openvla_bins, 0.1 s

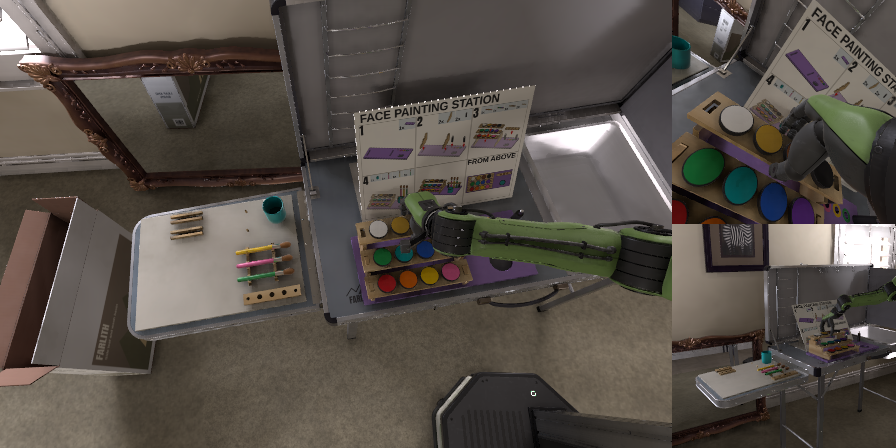R 175 -1 856, 2 39 92, -18 -91 39, 47, tips 15 15 124, 23 77 125, 6 78 125, -10 44 56. Base. Camera 1691, -2 -41 -91

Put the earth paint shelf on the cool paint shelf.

128 129 129 128 129 128 88 128 128 128 128 128 128 128 128 128 128 128 128 128 128 128
